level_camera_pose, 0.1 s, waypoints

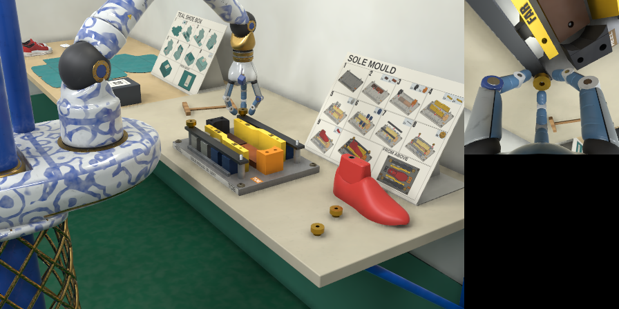R 24 574 1666, -1 100 0, -84 0 55, 39, tips 0 -28 146, 24 14 146, -24 14 147. Base. Camera 1487, -1 40 92, 100 1 0
R506643666499600500416500555039t500500500i500500500m500500500 B500500500

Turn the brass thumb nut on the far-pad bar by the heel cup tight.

R506643667499600500400499507040t500499500i501501500
